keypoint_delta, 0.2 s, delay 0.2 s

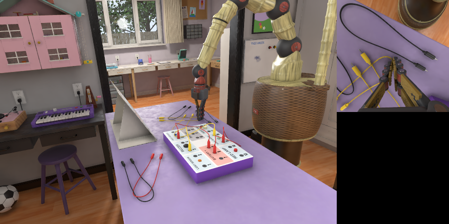R 162 472 1184, 0 100 0, 72 0 -70, 2. Base. Camera 490, -2 34 94, 100 6 0

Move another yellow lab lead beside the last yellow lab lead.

R488433506502501497496501503 B500500500
